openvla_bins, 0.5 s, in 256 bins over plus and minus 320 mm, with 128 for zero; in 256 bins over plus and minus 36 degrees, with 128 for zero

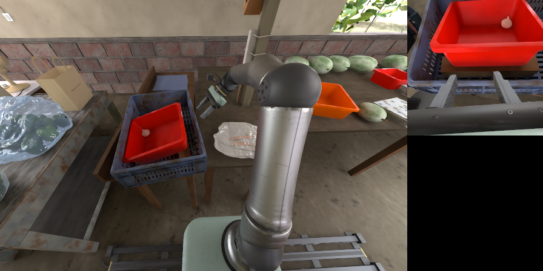R -11 -116 659, -68 63 38, -29 -71 65, 57. Base. Camera 651, 0 -68 -74

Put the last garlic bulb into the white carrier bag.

128 128 128 128 128 128 133 128 186 128
